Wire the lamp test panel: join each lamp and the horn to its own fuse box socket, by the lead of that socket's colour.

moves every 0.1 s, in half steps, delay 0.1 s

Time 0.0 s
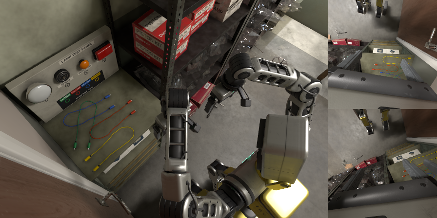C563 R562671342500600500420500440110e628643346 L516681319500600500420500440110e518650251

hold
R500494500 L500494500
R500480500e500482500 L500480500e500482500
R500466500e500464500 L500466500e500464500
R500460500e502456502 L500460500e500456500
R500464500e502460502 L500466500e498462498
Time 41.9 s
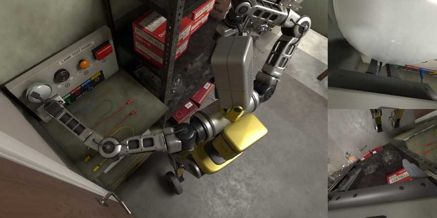C563 R575675420497600500416498446110e645643422 L367734372444564552568500573023e459704305

L576468483498506498509
L598480492496520497500
L609498503491538495500
L612514510489552495500
L612524512489560495500
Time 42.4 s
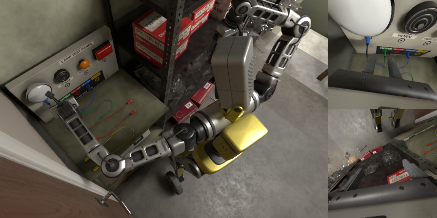C563 R575675420497600500416498446110e645643422 L391729370456568559581501558032e464700287

L611530515491562495500
L609536515492562497500
L609540515494560499500
L611542515498560498500
L608544513500558498500
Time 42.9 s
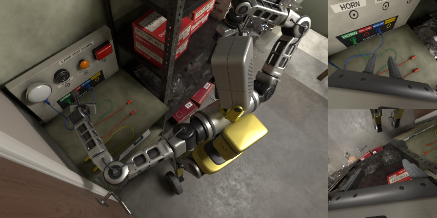C563 R575675420497600500416498446110e645643422 L420738374494573568600502507032e468698280

L606544513502558498500
L604544511506560497500
L604544509507560495500
L600544508507560493500
L597544506507560493500
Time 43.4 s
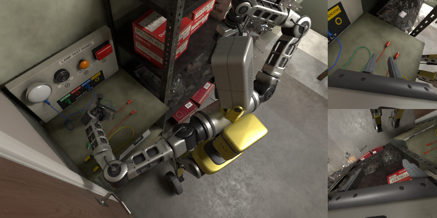C563 R575675420497600501416498446110e645643422 L449750377533570563589501454032e468699280

L587544505507552493500
L575544503505540493500
L551540502503524496500
L528534501502510498500
L512522501
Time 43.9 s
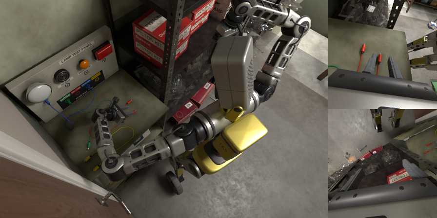C563 R575675420497600501416498446110e645643422 L468762378557565550566500425032e464704287

L502510500
hold
hold
L500502502500500500491
L503512506500498500500
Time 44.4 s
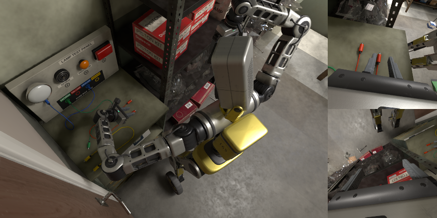C563 R575675420497600501416498446110e645643422 L469764378558565550566500425032e464705287

L505526509
L507534511500498500500
L508536513500498500500e494510517
L507532509500498500500e496504513
L505522507
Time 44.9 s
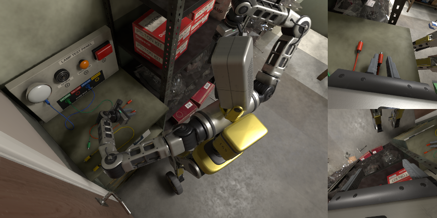C563 R575675420497600501416498446110e645643422 L471771381557564551567500426023e463707290

L502514504
L502508502
hold
hold
L500500500500500500477
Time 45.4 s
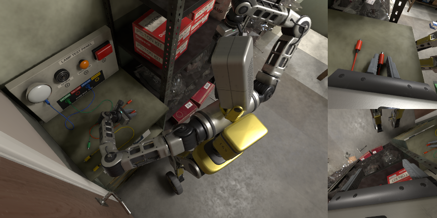C563 R575675420497600501416498446110e645643422 L471774381557564551567500426023e463708292

hold
hold
hold
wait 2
L500484500
L500464500
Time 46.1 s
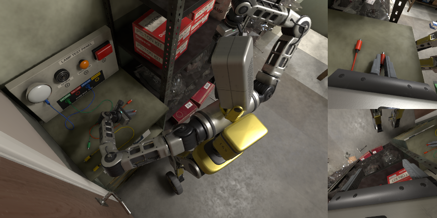C563 R575675420497600501416498446110e645643423 L471774381557564551567500426012e463708292

L500436500500496500500
L496416500498490500500
L480412502496474502500
L465418506493454505500
L449434510490440503500
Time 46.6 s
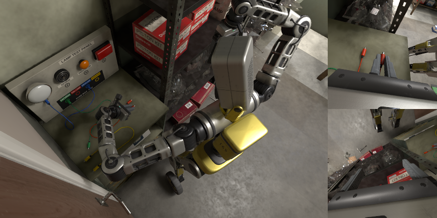C563 R575675420497600500416498446110e645643422 L469757382551566555574499433012e465702285

L437452514492434503500
L425466515494432501500
L417474516494432501500
L409482517496434499500
L404488520500436500500
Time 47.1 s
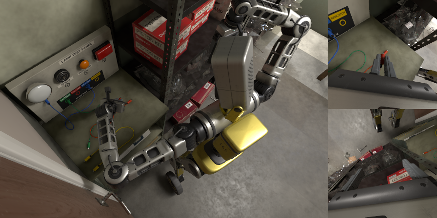C563 R575675420497600501416498446110e645643423 L452744385511572569599498486012e468698279

L400494520504438501500
L398498519504440501500
L398500519506440503500
L398504521507442505500
L398508521507446505500
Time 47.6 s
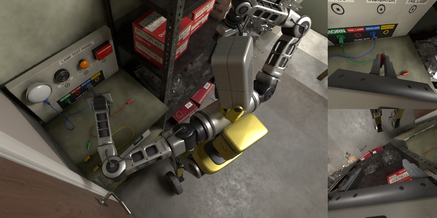C563 R575675420497600501416498446110e645643422 L425742390471569566591499542012e465701286

L398512521505452505500e479520561
L406518524503464506500e482516565
L421524526502478504500
L452546518500490502500
L479564509
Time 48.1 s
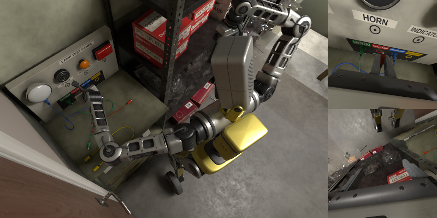C563 R575675420497600501416498446110e645642422 L399746396445565553569499572012e460706302

L494566503
L498556502
L500542500
L500528500
L500512500
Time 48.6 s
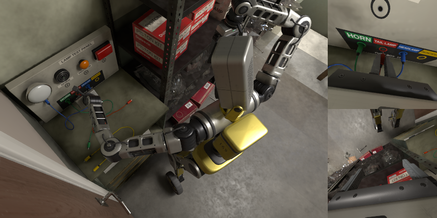C563 R575675420497600501416498446110e645642423 L396760398444565552568500573012e460711306

hold
hold
L496500502
L493500505
L491500509
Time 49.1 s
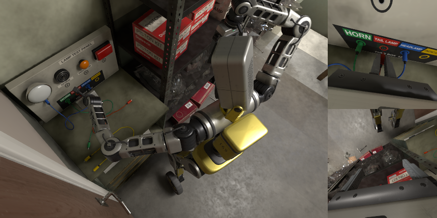C563 R575675420497600501416498446110e645642423 L396762398445565552569500573012e460712307

L489500511
L489500511
L489498511
L487498512
L487500512
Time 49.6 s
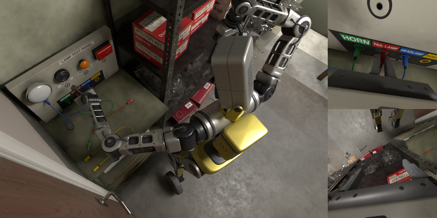C563 R575675420497600501416498446110e645642423 L393762401445565552568500573012e459713310

L486498514
L484498516
L478498521
L476498521
L480498519
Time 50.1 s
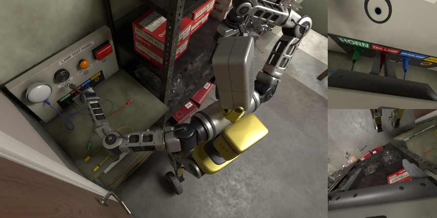C563 R576675419497600501416498446110e645642422 L392762402446567551568500573012e459713314

hold
hold
L489498511
L497498504
L502498500
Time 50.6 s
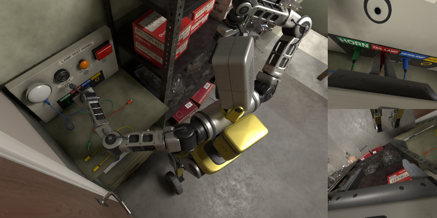C563 R575675420497600501416498446110e645642423 L392762402445566551568500573012e459713314

L505496495
L505496495502500502500
hold
hold
hold
L502498500
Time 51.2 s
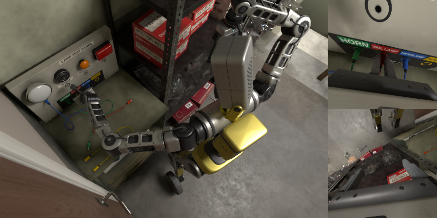C563 R575675420497600500416498446110e645642423 L392762402444565552568500573012e459714312

hold
L502498498
hold
L500500500
hold
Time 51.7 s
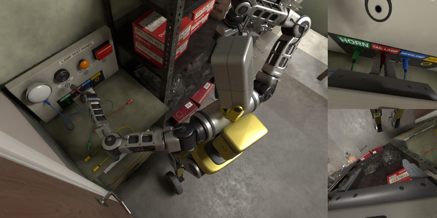C563 R575675420497600501416498446110e645642423 L392762402444565552568500573012e459714313

hold
hold
L500500500500500500511
hold
hold
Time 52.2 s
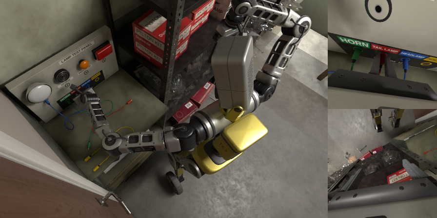C563 R575675420497600501416498446110e645642423 L392762402444565552568500573023e459714313

hold
hold
L507490493
L518476484
L527454471
L535436459500498500509
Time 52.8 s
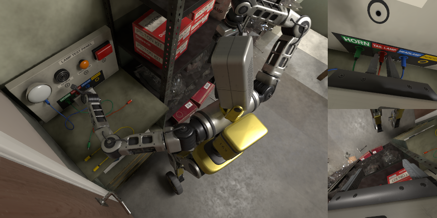C563 R575675420497600500416498446110e645642423 L394759400444565552568500573023e459713310

L539430443500492498500
L543436426495480495500
L540450415493464491500
L535468409495448489500
L530484404494440487500
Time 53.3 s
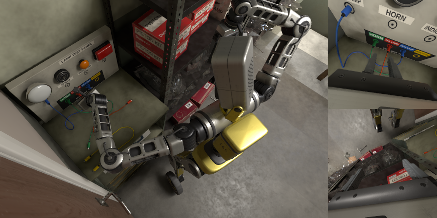C563 R575675420497600500416498446110e645642423 L405743381438568538552500585032e462704293

L528496400496438486500
L526506398497438490500
L524516396497440494500
L522522397500440498500
L521528395500440502500
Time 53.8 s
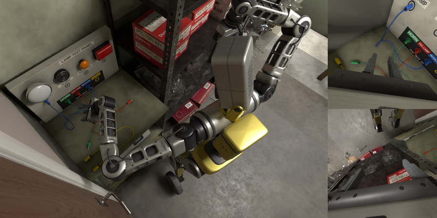C563 R575675420497600500416498446110e645642423 L412743354433574500499499600032e465700285

L519532395497442506500
L518534397495442509500
L516538401493442509500
L514540404493444511500
L514544414493454509500
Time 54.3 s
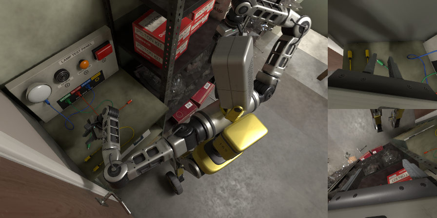C563 R575675420497600501416498446110e645642423 L417752327438569462448500585032e468698279

L511546428493468507500
L506542451497482504500
L503534473
L501522490
L500510498
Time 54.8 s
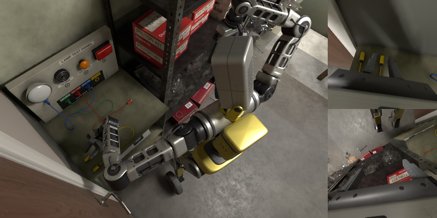C563 R575675420497600501416498446110e645642423 L419763313444564447431499572032e469698278

hold
hold
L500502500500500500491
L496512499500498500500
L492526497500496500500
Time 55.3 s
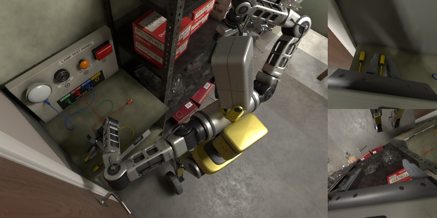C563 R575675420497600501416498446110e645642423 L419764312444564447431499572023e469698278

L489534495498494500500
L489536493498494498500
L491532495
L493524495
L496514497
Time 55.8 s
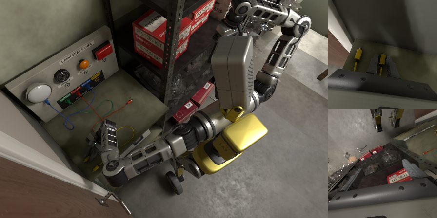C563 R575675420497600501416498446110e645642423 L417773311447564444428501569023e467702282

L498508498
L500504500
hold
L500500500502500500477
hold
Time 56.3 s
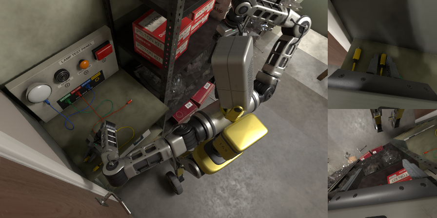C563 R575675420497600501416498446110e645642423 L416774311447564445428501570021e466703282

hold
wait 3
L500482500
L500462502
L499434506500504500500
L498414516500512500500
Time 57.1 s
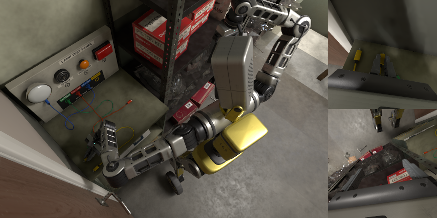C563 R575675420497600501416498446110e645642423 L416770311447565445428500569012e467701281

L497410541502530498500
L496422565501548496500e513484478
L497444587501558496500e506496485
L500462601503560496500
L503478610502560498500
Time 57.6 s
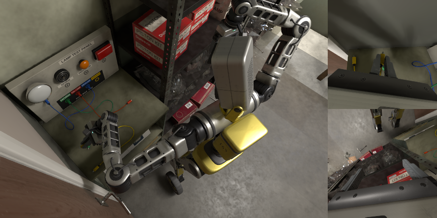C563 R575675420497600500416498446110e645643422 L415750324434567466454501589012e471696275

L506488618502556498500
L507496622502552498500
L509502622500550500500
L511506624500548502500
L511510624502546502500
